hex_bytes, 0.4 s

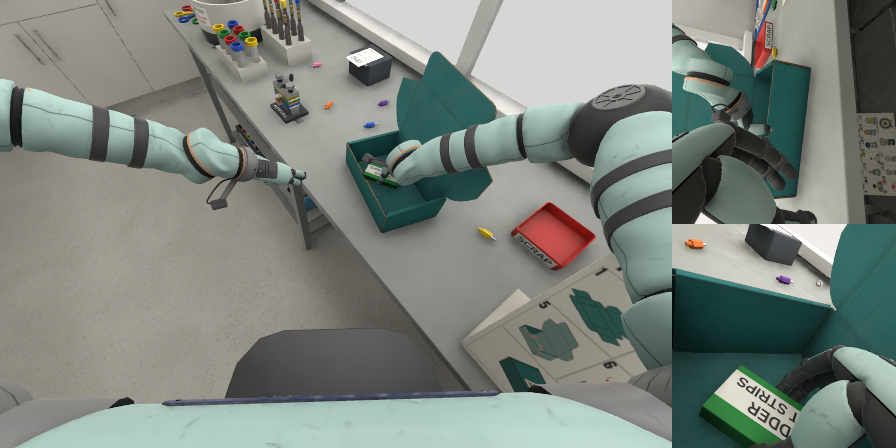R 133 549 491, -27 95 14, 44 -1 90, 45, tips 13 11 104, 18 69 105, 4 69 105. L -110 464 391, 9 86 51, -100 7 6, 29, tips 12 -19 105, 18 -60 105, 3 -60 105. Base. Head -1 55. Camera 568, 0 86 51, 100 0 0

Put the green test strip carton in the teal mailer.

8008008008008008005B47FC73F810803879804802877809800800800800800800A49800800800800800800800800800800800800800800
